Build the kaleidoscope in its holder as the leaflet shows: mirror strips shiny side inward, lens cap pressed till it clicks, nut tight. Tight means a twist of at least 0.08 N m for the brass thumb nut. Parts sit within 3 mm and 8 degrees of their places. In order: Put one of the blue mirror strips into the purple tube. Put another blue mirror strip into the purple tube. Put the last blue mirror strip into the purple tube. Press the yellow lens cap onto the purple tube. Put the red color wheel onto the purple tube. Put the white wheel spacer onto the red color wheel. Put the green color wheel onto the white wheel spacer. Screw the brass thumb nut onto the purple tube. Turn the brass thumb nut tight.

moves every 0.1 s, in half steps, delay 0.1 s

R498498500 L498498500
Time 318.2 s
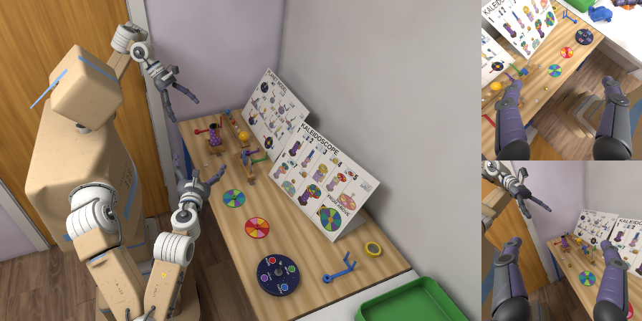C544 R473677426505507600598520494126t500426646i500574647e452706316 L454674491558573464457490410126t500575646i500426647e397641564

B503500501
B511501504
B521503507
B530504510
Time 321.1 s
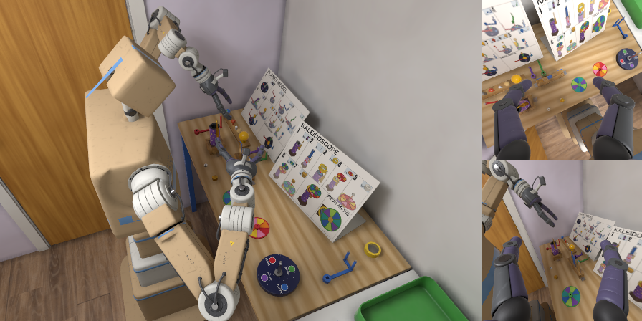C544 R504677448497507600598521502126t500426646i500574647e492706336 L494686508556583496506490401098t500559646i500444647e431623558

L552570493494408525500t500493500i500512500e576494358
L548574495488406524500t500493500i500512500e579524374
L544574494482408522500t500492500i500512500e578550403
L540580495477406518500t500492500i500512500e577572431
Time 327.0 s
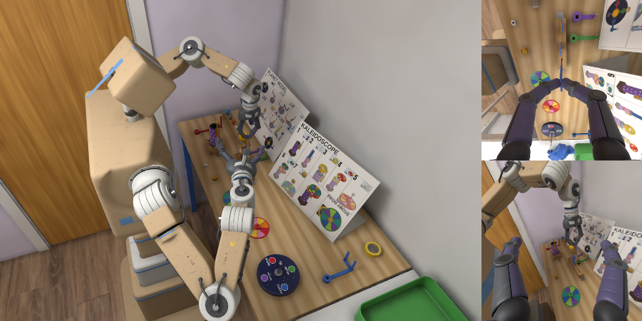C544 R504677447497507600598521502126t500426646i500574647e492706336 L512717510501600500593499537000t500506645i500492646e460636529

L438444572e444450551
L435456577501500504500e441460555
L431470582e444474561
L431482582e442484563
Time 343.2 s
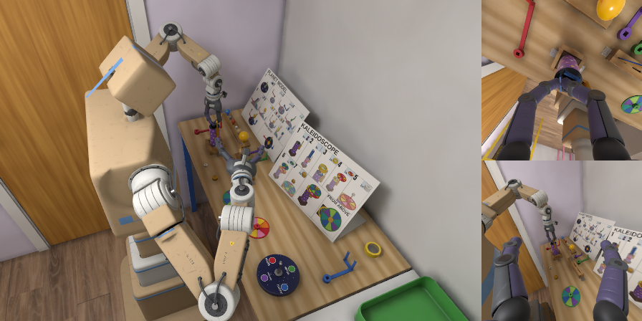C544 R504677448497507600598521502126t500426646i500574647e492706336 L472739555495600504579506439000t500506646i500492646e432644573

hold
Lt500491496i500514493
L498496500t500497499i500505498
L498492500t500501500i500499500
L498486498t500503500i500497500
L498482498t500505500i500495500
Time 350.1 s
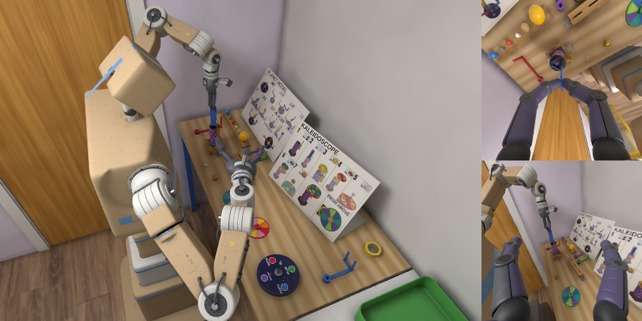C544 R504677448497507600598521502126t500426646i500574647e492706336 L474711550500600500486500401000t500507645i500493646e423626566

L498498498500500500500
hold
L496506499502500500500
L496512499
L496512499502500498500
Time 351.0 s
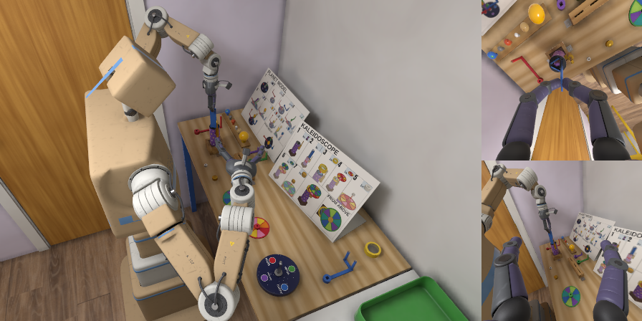C544 R504677448497507600598521502126t500426646i500574647e492706336 L473714550500600501486501401000t500507645i500493646e423628567

L498508498
hold
L498500500
hold
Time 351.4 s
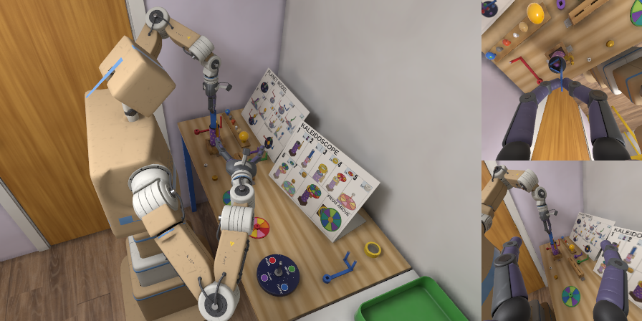C544 R504677448497507600598521502126t500426646i500574647e492706336 L474716550500600501486501401000t500507645i500493646e424628568

hold
L496520501
L496542501e519536517
L498558500
L498564500
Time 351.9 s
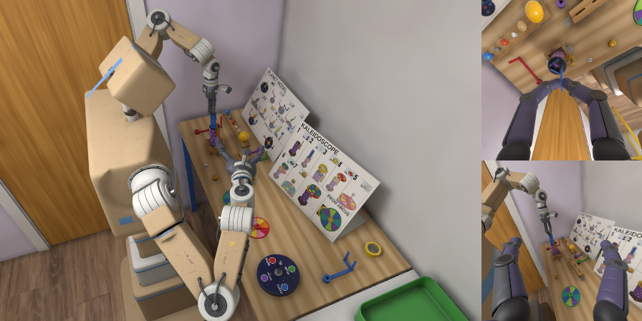C544 R504677447497507600598521502126t500426646i500574647e492706336 L473720550500600501486501401000t500507645i500493646e426631569

L498564498e524548518
L496562499e524552518
L498550500
L498536500
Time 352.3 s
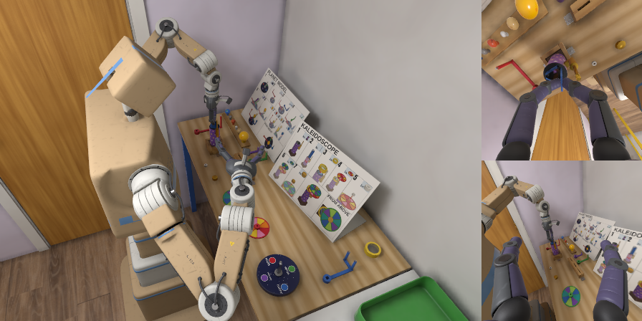C544 R504677448497507600598521502126t500426646i500574647e492706336 L474734550500600501486501401000t500507645i500493646e430641573

L498518498
hold
hold
hold
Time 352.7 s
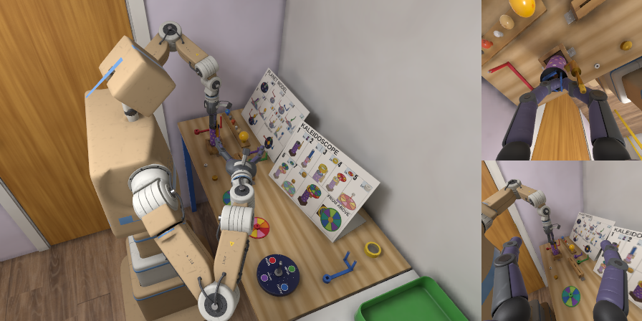C544 R504677448497507600598521502126t500426646i500574647e491706336 L474739550500600501486501401000t500507645i500493646e432644574

L498498500t500494498i500509496
L498496500t500500501i500501500
L498492500t500502500i500498500
L498488498t500504500i500496500
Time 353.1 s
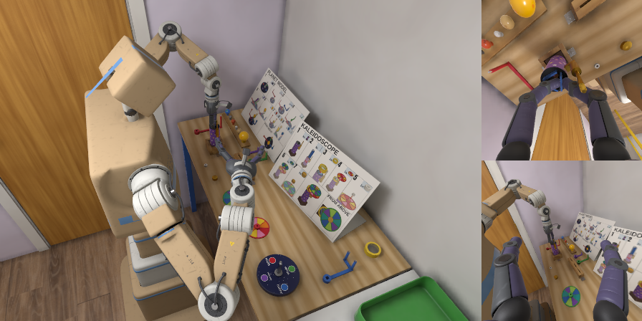C544 R504677448497507600598521502126t500426646i500574647e491706336 L474738550500600501486501401000t500508646i500491647e432644574

L498482498t500511499i500490499
L496476499t500524500i500477500
L496462501t500532500i500468500
L498444500t500526500i500473500
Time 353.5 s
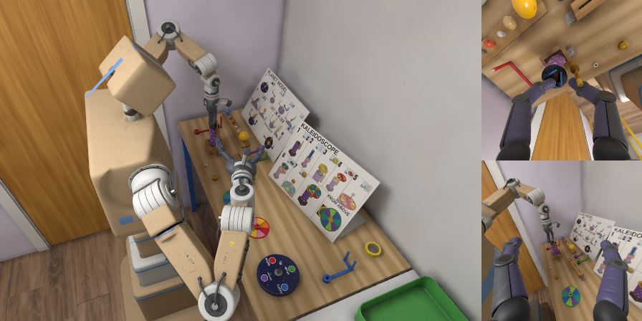C544 R504677448497507600598521502126t500426646i500574647e491706336 L473735550500600501486501401030t500525646i500478647e431642574

L498420500t500515500
L498406498
L498404498
L498418498e484450470
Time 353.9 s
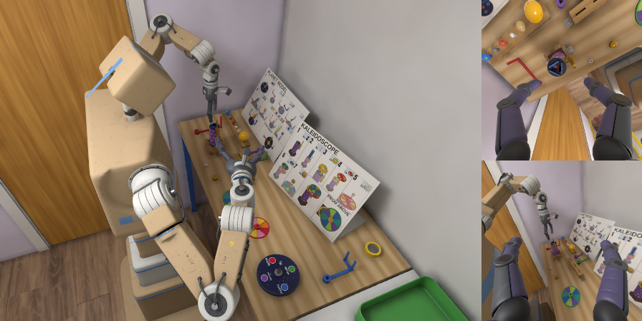C544 R504677448497507600598521502126t500426646i500574647e491706336 L473719550501600501486501401072t500545646i500456646e426635572

L498444500e491458471
L498468500e496472478
Le502488487
L498496500
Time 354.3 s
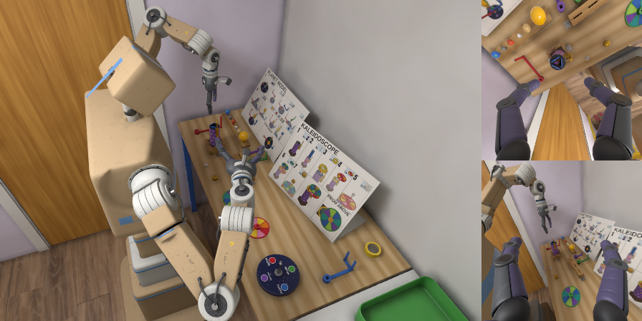C544 R504677448497507600598521502126t500426646i500574647e492706336 L473709550501600501486501401073t500545646i500456646e423627567

hold
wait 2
R496492499 L498492500
R496484499e500484500 L498484500e507498505
R498474500e500474498 L498474500e510492508
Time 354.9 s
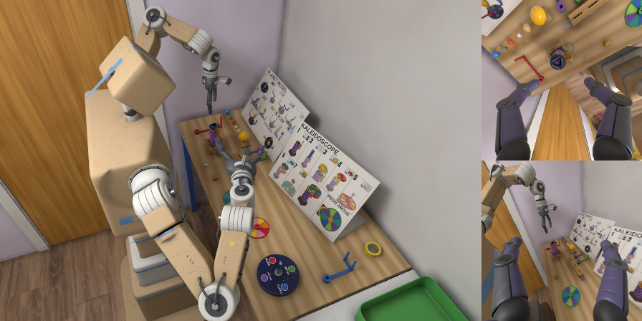C544 R504677448497507600598521502126t500426646i500574647e492705336 L474709550500600501486501401073t500545646i500456646e422627567

R498466500e498466500 L498468500e510482508
R498458500e500460502 L496460499e509472504
R496448499e502452502 L498448498e507466503
R496442499e507448503 L498442500e506464501
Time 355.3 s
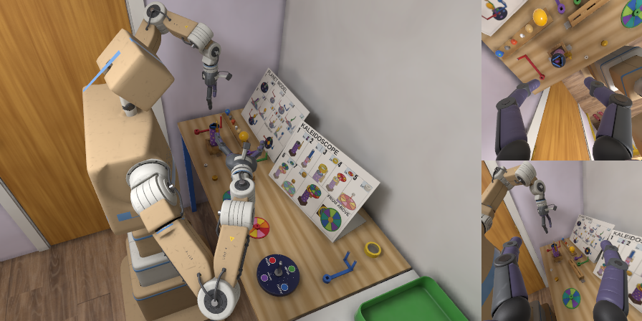C544 R504670448497507600598521502126t500426646i500574647e492699336 L474702550500600501486501401073t500545646i500456646e423623568

R496448501e505452503 L498448500e506464501
R498450500e503454504 L498452500e506464501
R498452500e500456502 L496454501e506464501
R498454498e500458500 L496456499e507464503
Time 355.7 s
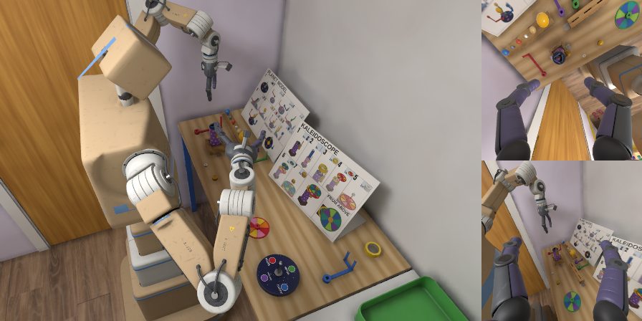C544 R504660448497507600598521502126t500426646i500574647e492688336 L474692550500600501486501401073t500545646i500456646e424616569

R498456498e500458502 L496456499e506464501
R498458498e500460502 L498456498e506464501
R496458501e500460502 L498458500e506464499
R496456501e502458502 L498456500e506460499
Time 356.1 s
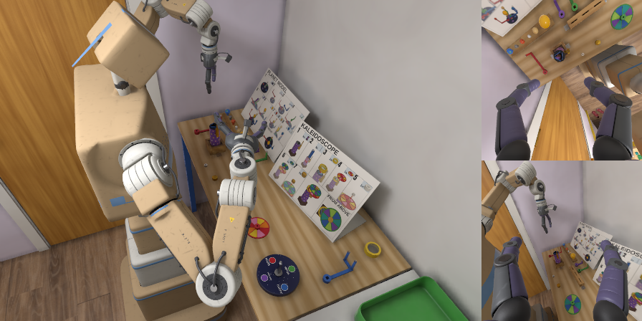C544 R504651447497507600598521502126t500426646i500574647e492679336 L474683550500600501486501401073t500545646i500456646e424608570

R498454500e500456502 L498456500e504458499
R498452498e500456502 L496454499e504456499
R498452498e502454502 L496452499e504454497
R496454501e502456502 L498454498e504456497
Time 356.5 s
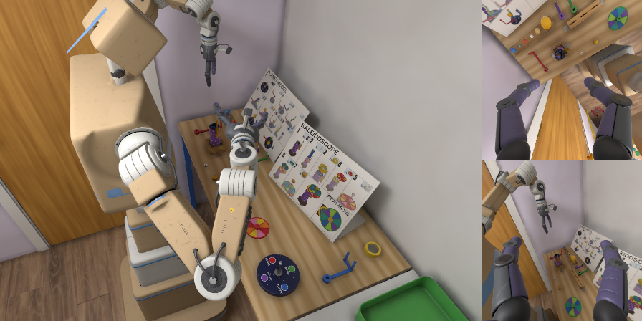C544 R504642448497507600598521502126t500426646i500574647e492670336 L474674550500600501486501401073t500545646i500456646e424599570

R496458501e500460502 L498458500e506460499
R498456500e500458502 L498456500e506458499
R498450498e502454502 L496450501e504454497
R496450499e502454502 L496452499e504454497
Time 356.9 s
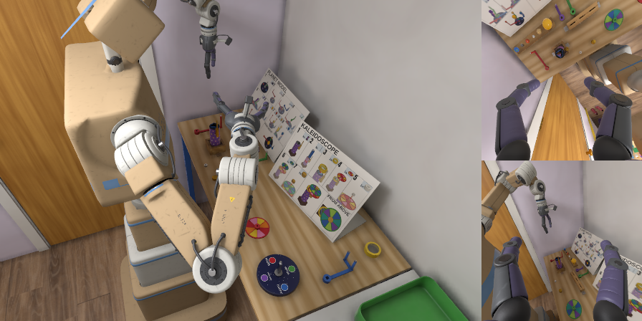C544 R504633448497507600598521502126t500426646i500574647e492661336 L474665550500600501486501401073t500545646i500456646e424590570

R496454499e500456502 L496454499e504456499
R498452500e500454502 L498452500e506454497
R498454500e500456502 L498454500e506456497
R496452501e502454502 L498452500e504454497
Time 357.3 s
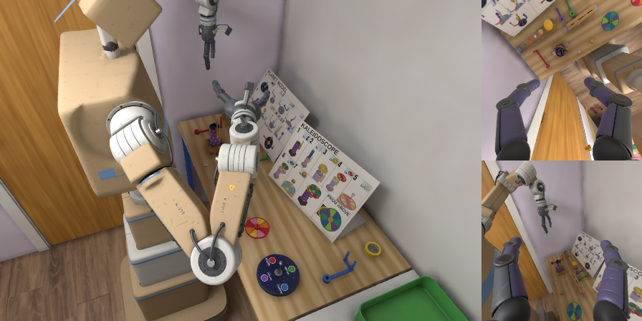C544 R504624448497507600598521502126t500426646i500574647e492652335 L473656550500600501486501401073t500545646i500456646e424581570

R496452499e500454500 L496454499e504456497
R496456499e500456500 L496456499e504458499
R498462498e496460501 L496462501e506462501
R498472500e494468501 L498470500e506468501
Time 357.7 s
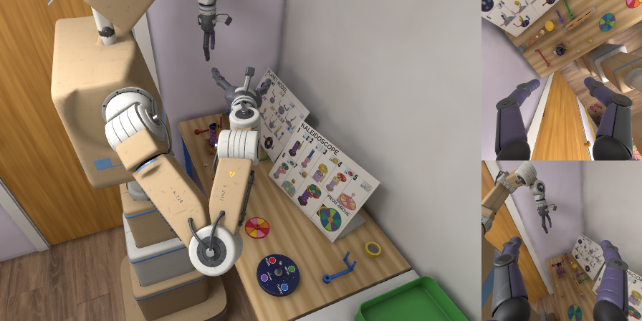C544 R504615448497507600598521502126t500426646i500574647e492642335 L474647550500600501486501401073t500545646i500456646e424572570

R498480500e498480500 L498480500e506478499
hold
R496494499
hold
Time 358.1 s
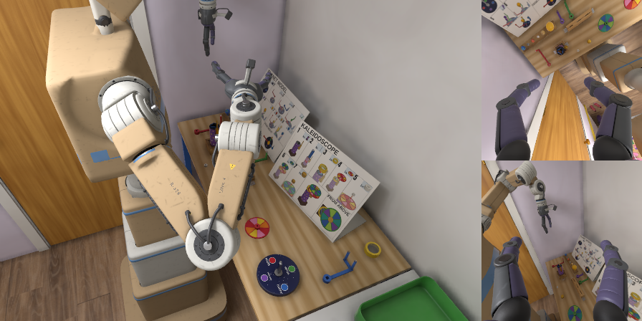C544 R504611448497507600598521502126t500426646i500574647e491638335 L474643550500600501486501401073t500545646i500456646e425567570

hold
hold
B500500498
B501499493
B502497486
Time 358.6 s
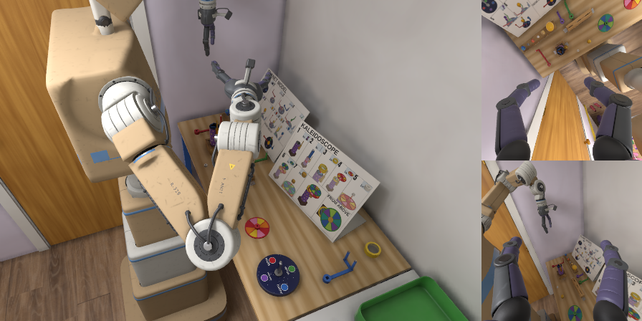C544 R504611447497507600598521502126t500426646i500574647e491638335 L474643550500600501486501401073t500545646i500456646e425567570

B503496479
B504495470
B505494463
B506492455
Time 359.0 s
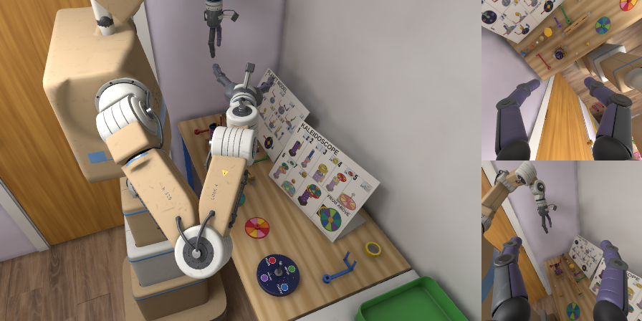C544 R506611440504507600598521495126t500426646i500574647e483638327 L483643544500600501479501402073t500545646i500456646e438567567

B506491449
B507489442
B508488436
B509487430
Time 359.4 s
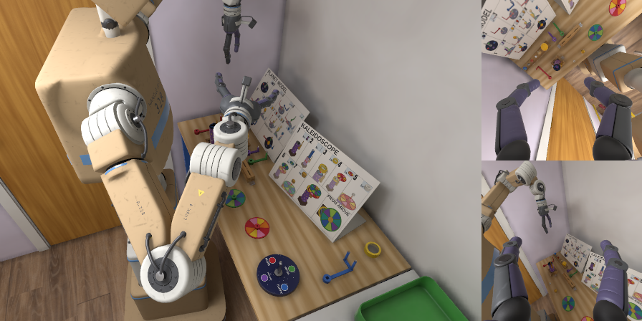C544 R507611427517507598596521482126t500426646i500574647e472638319 L498643533501600501467501406073t500545646i500456646e454567562

B509487427
B509486422
B509485419
B510484414
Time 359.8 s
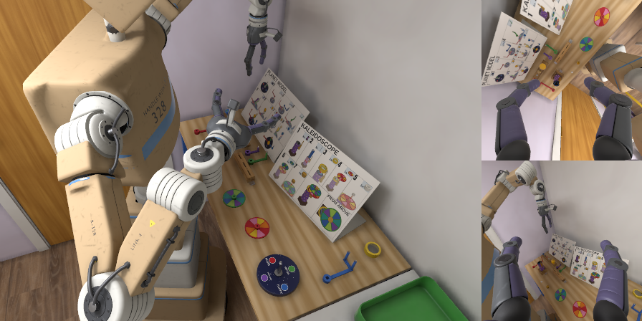C544 R506611401540507592589521460126t500426646i500574647e442638303 L522643507501600501445501416073t500545646i500456646e489567543

B510484414
B511484412
L496498501 B511484411
B511484412
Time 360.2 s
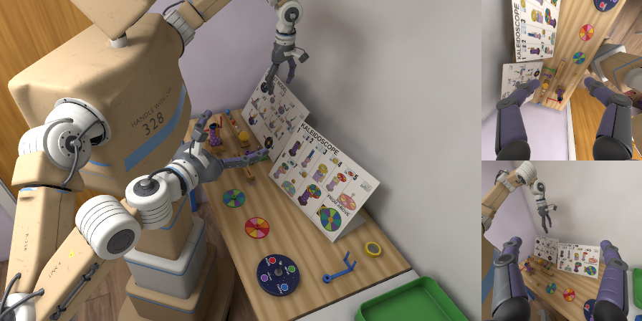C544 R499611379558507581578521441126t500426646i500574647e419638298 L537643478501600501429501430073t500545646i500456646e511567524

B510483410
R496498501 B510484414
B510484414
B510485418
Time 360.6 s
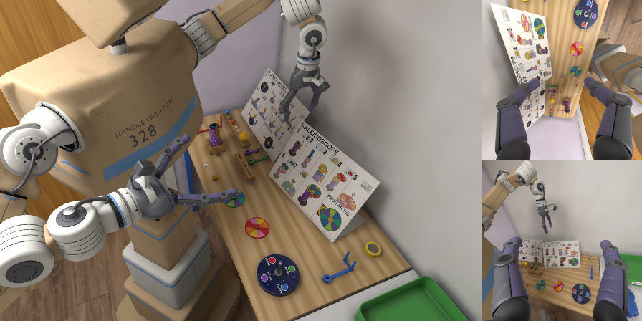C544 R485611356577507564561521424126t500426646i500574647e388638297 L547643443501600501413501450073t500545646i500456646e533567494

B509486422
B509487426
B509488432
B508488437
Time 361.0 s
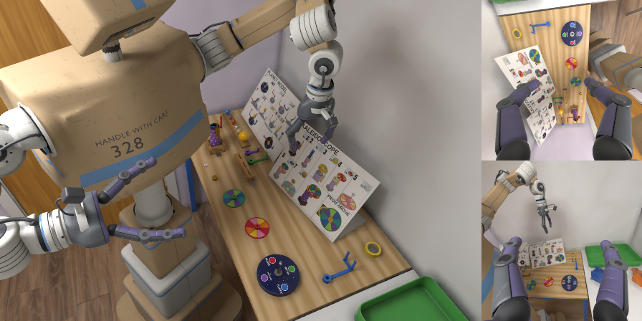C544 R468611338589507545543521412126t500426646i500574647e360638303 L548643409501600500404501471073t500545646i500456646e546567462

B507489442
B506491448
B505492455
B505493461
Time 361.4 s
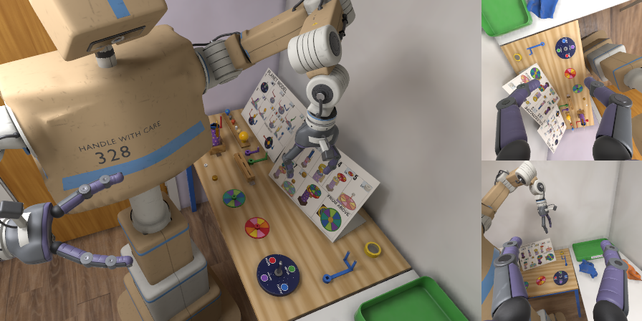C544 R453611328595507529527521406126t500426646i500574647e341638311 L544643384501600500401501487073t500545646i500456646e551567437

B504495470
B503496477
B502497485
B501499493
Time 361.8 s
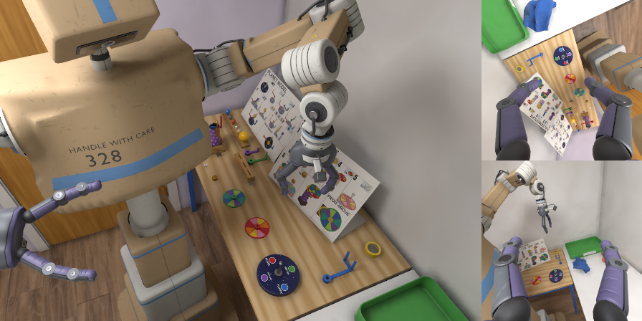C544 R444611324598507520518521404126t500426646i500574647e331638318 L540643371501600500400501497073t500545646i500456646e551567423

hold
hold
hold
hold
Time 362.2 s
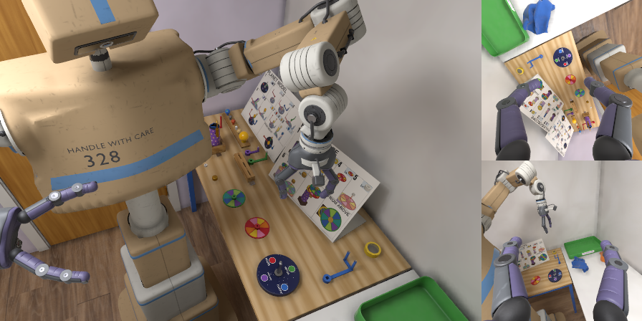C544 R443611323598507519517521404126t500426646i500574647e330638319 L539643369501600500400501498073t500545646i500456646e552567421

hold
hold
hold
hold
L504502497498496500500
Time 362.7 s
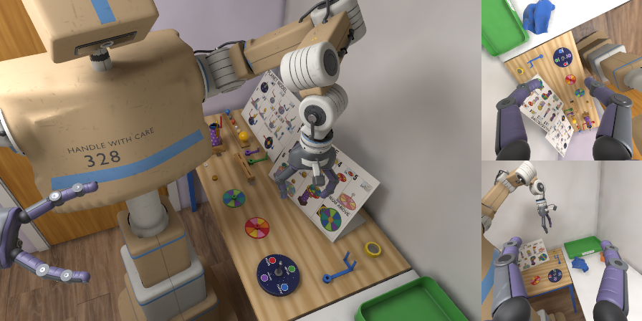C544 R443611323598507519517521404126t500426646i500574647e330638318 L539643369501600500400501498073t500545646i500456646e551567421

L517512483492484503500
L542530462487464504500
L576550446481440506500e531560492
L616576444476414504500e540582499
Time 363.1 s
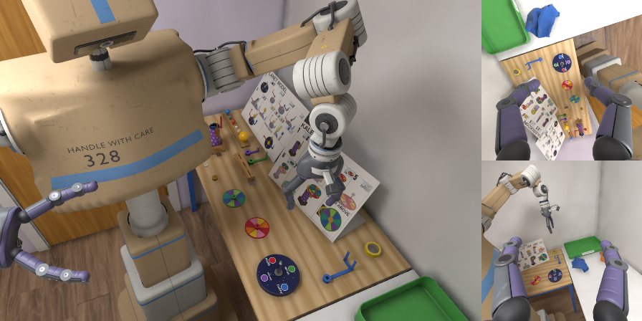C544 R443611323598507519517521404126t500426646i500574647e330638318 L545647363499600494402498481073t500545646i500456646e553570421

L659600467476396500500e542596509
L699624509478378492500e540606521
L724638567487370482500e534608528
L727638630495368472500e525598536
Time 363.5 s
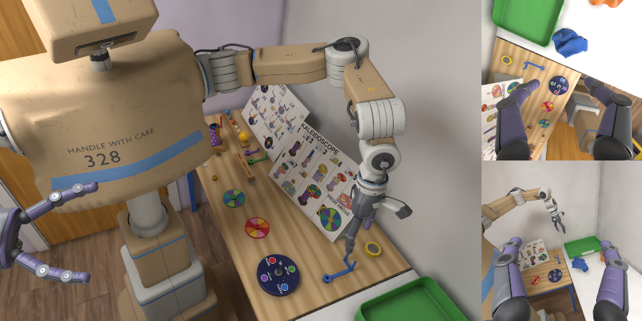C544 R443611323598507519517521404126t500426646i500574647e330638319 L585673361513598484451492413073t500545646i500456646e563594423

L712626683503374463500e518590545
L676600710509390458500e510576545
L630566702511414459500e506556544
L586536663510438468500e502540532
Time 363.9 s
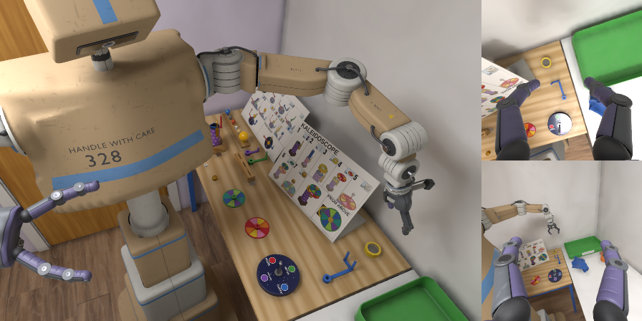C544 R444611324598507519517520404126t500426646i500574647e330638319 L620693395537593507519500402073t500545646i500456646e565606429

L547514601508462478500
L516500542
hold
hold
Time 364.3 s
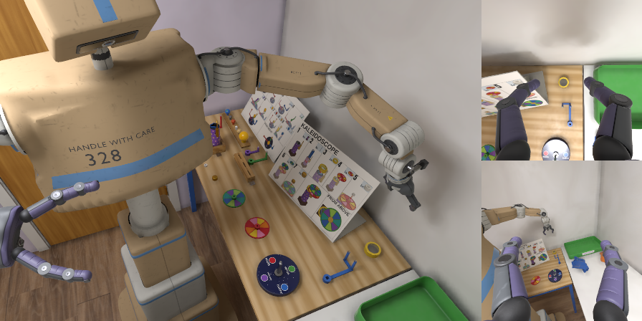C544 R444611324598507519517521404126t500426646i500574647e330637319 L630696413545587520541500409073t500545646i500456646e565612434

hold
hold
hold
L496496501
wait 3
R496500501 L496498501
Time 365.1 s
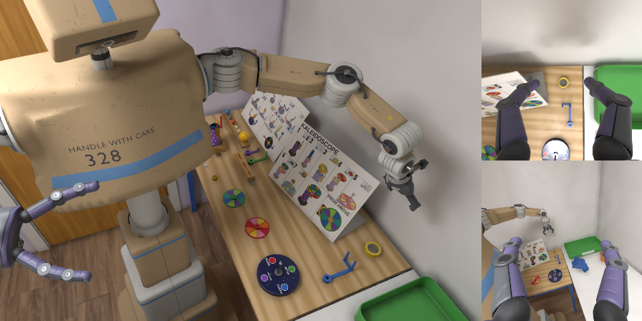C544 R444611323598507519517521404126t500426646i500574647e330637319 L630696413545587520541500409073t500545646i500456646e565612435

R496506503e504510497 L496504501e499512496
R496516503e504520497 L496514501e500522498
R496524503e503528495 L496524503e500534498
R496532501e502534498 L496530503e500540498
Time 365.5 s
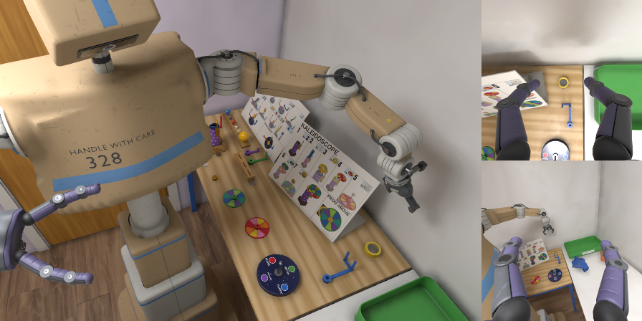C544 R444614324598507519517521404126t500426646i500574647e330641319 L630700412545587520540500409073t500545646i500456646e565615435

R496542501e500542500 L496540503e499548496
R496548501e500548502 L496546501e499552494
R496552501e501550504 L496550501e499554492
R496548501e500548502 L496546501e499550494
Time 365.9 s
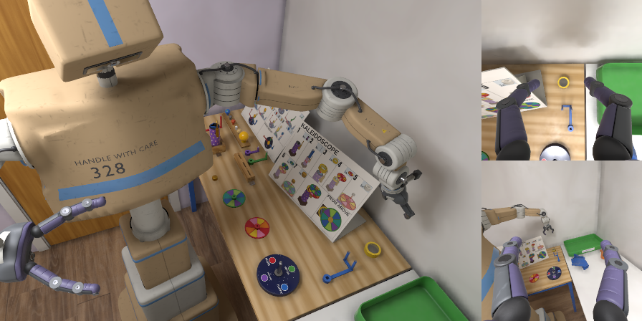C544 R444623323598507519517520404126t500426646i500574647e329647319 L629708413545587520541500409073t500545646i500456646e565623435

R496540503e502542498 L498538500e499546496
R496540503e501542496 L496538503e499546496
R496542503e502544498 L496540503e500548498
R496544501e502546500 L498542500e499548496
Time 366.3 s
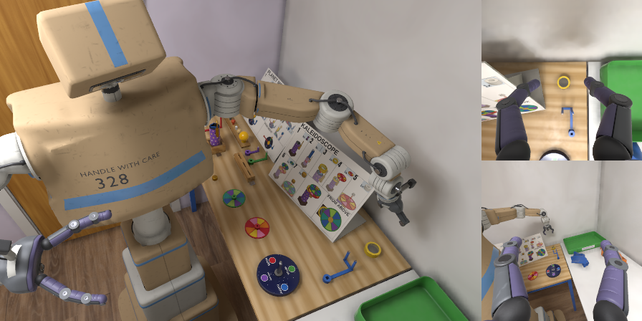C544 R444632324598507519517521404126t500426646i500574647e329657319 L629717413545587520541500409073t500545646i500456646e565633435

R496542501e504544497 L498540500e499546496
R496542501e504546497 L496540501e499548496
R496542501e502544498 L496542501e499548496
R496542503e502544498 L498540502e499548496
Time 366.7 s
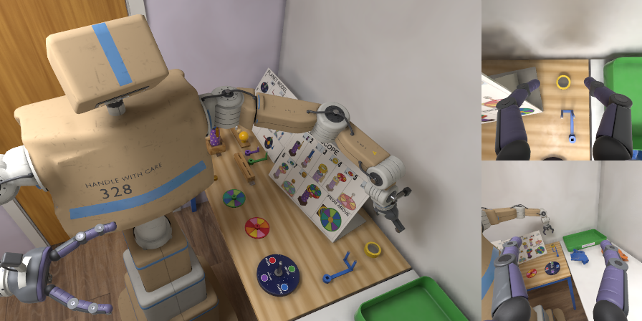C544 R444641323598507519517521404126t500426646i500574647e329666319 L629727413545587520541500409073t500545646i500456646e565642435

R496544503e502546498 L498542500e499548496
R496544501e502548500 L496542501e499550496
R496544501e502546500 L496542501e499548496
R498540500e504542497 L496538503e500544498
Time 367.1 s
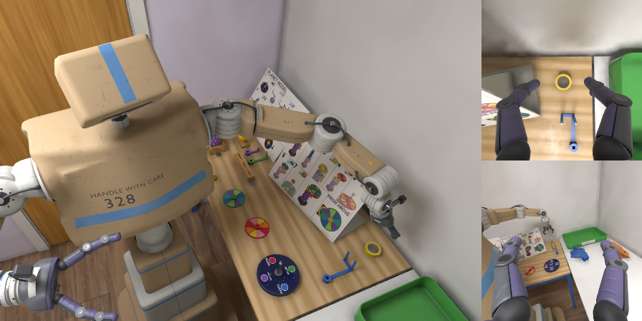C544 R443651323598507519517521404126t500426646i500574647e329675319 L629736412545587520541500409073t500545646i500456646e565652435

R496540503e502542498 L498540502e499544496
R496540503e502542498 L496538501e499546496
R496542501e502544498 L498540500e499546496
R498540500e504544497 L498538500e500546498
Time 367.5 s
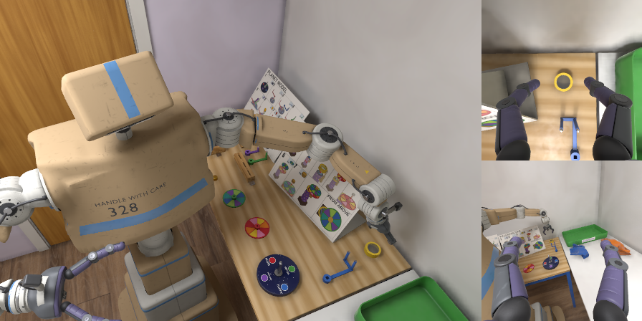C544 R444660324598507519517521404126t500426646i500574647e329684319 L629745412545587520541500409073t500545646i500456646e565661435

R496538501e504542497 L498538500e499544496
R496540503e502542498 L496538503e500544498
R496540503e502542498 L496538503e502544498
R496538501e503542495 L496536503e502544498
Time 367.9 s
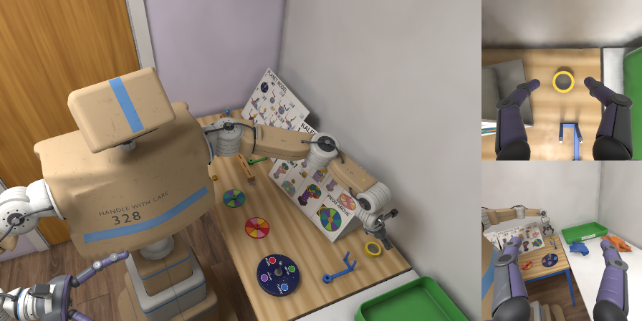C544 R444668323598507519517521404126t500426646i500574647e329693319 L629754413545587520541500409073t500545646i500456646e566670436

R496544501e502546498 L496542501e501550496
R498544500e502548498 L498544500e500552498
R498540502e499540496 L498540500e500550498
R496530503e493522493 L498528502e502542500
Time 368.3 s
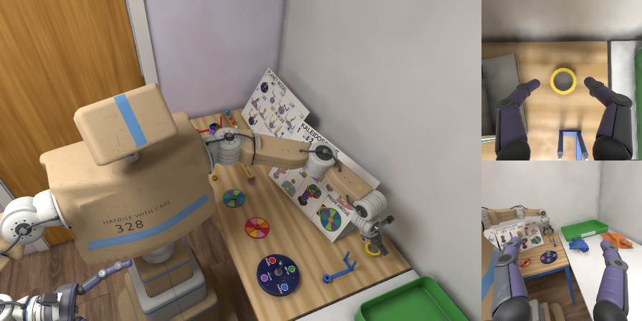C544 R444677323598507519517521404126t500426646i500574647e329702319 L629763413545587520541500409073t500545646i500456646e566680436

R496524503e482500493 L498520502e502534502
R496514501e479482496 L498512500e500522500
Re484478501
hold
